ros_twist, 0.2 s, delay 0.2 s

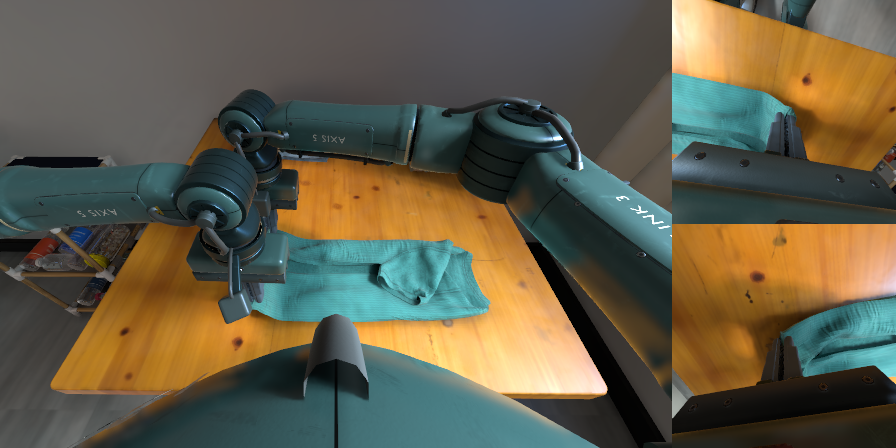R 445 122 821, 0 6 -100, 0 -100 -6, 3. L 313 124 822, 1 6 -100, 0 100 6, 2. Base. Head 0 48. Camera 108 0 1206, 67 0 -74, 0 -100 0

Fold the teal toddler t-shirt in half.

right_twist: {linear: {x: 0.000, y: -0.105, z: 0.099}, angular: {x: 0.13, y: 0.03, z: 0.04}}
right_gripper: {position: 0.004}
left_twist: {linear: {x: 0.000, y: -0.102, z: 0.097}, angular: {x: 0.13, y: -0.01, z: 0.00}}
left_gripper: {position: 0.003}
cmd_vel: {linear: {x: 0.000, y: 0.000}, angular: {z: 0.00}}
head: {pan: 0.00, tilt: 0.00}
